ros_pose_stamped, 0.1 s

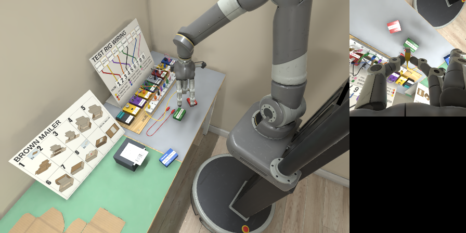R 496 15 1013, 0 0 -100, -72 69 0, 10, tips 0 -18 176, 30 111 168, 0 15 178, -30 100 174. Base. Camera 64 595 1777, 37 -44 -82, -76 -65 0
pose: {position: {x: 0.4963, y: 0.0151, z: 1.0127}, orientation: {x: -0.393, y: 0.920, z: 0.000, w: 0.001}}
gripper: {position: 0.0102}
thumb: {thumb_x: 0.0000, thumb_y: -0.0185, thumb_z: 0.1760}
index: {index_x: 0.0303, index_y: 0.1109, index_z: 0.1682}
middle: {middle_x: 0.0000, middle_y: 0.0151, middle_z: 0.1778}
ring: {ring_x: -0.0303, ring_y: 0.1001, ring_z: 0.1738}
base: {forward: 0.0000, left: 0.0000, turn_left: 0.000}

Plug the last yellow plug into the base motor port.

pose: {position: {x: 0.5410, y: -0.0297, z: 1.0086}, orientation: {x: -0.417, y: 0.909, z: 0.000, w: 0.001}}
gripper: {position: 0.0000}
thumb: {thumb_x: 0.0000, thumb_y: -0.0131, thumb_z: 0.1740}
index: {index_x: 0.0303, index_y: 0.1112, index_z: 0.1685}
middle: {middle_x: 0.0000, middle_y: 0.0080, middle_z: 0.1749}
ring: {ring_x: -0.0303, ring_y: 0.0998, ring_z: 0.1739}
